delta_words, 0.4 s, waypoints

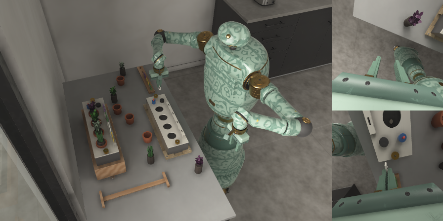R -43 1279 1444, 0 100 1, -94 0 -33, 3. L 339 1196 903, 1 100 0, -46 1 89, 38. Base. Camera 1438, 0 72 69, 100 0 0

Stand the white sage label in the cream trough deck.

R right 58 up 9 near 138 tipaway 0 close 3 L right 0
